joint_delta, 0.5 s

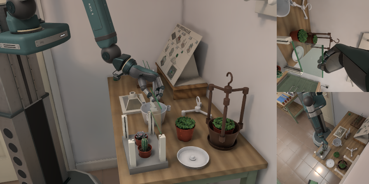R joints 3 55 111 -45 -57, 666 -55 242, 49 -53 -69, 78 63 7, 0, tips 15 39 124, 24 53 125, 6 53 126. Torso joints 916. Base. Camera 940 -798 652, -37 82 -43, 92 39 -5

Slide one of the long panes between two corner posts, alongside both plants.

R501518492484496500t501510496i499495498m500494497 B500500500
